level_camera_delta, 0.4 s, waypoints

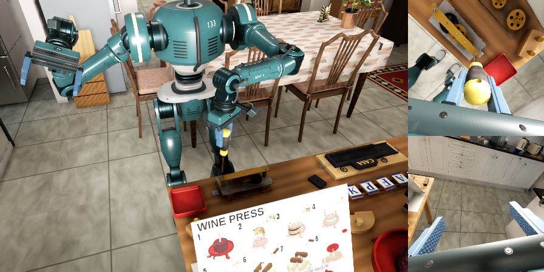R -407 342 665, 8 41 -91, -86 -43 -28, 110. L 57 567 710, -1 100 -1, -65 -1 -76, 33. Base. Camera 816, -1 61 79, 100 1 0

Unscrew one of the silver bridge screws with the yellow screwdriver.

R500500500 L502501501500603500467 B500500500
